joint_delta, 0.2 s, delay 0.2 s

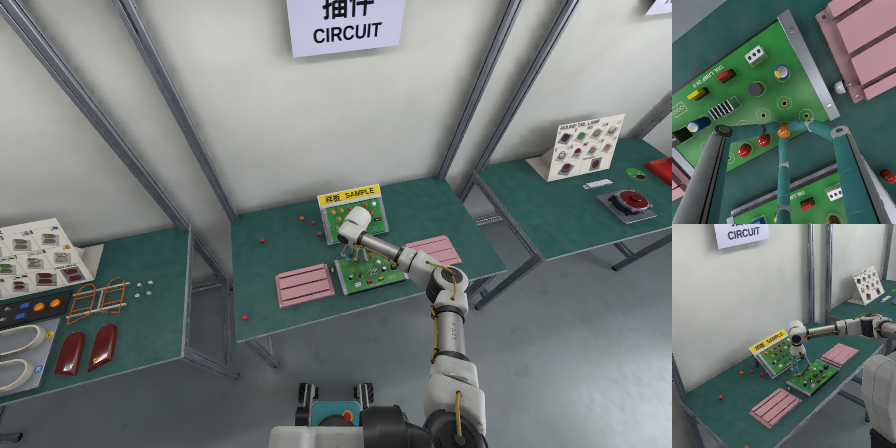R joints 75 22 -88 77 75 -84 12, 660 -84 799, -1 -2 -100, 71 70 -2, 12, tips 0 -12 199, 11 6 199, -11 6 198. Torso joints 365. Base. Camera 77 -5 1880, 58 0 -81, 0 -100 0

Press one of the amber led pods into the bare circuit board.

R500494498492498498499531t500531487i460476476m540477476 B500500500
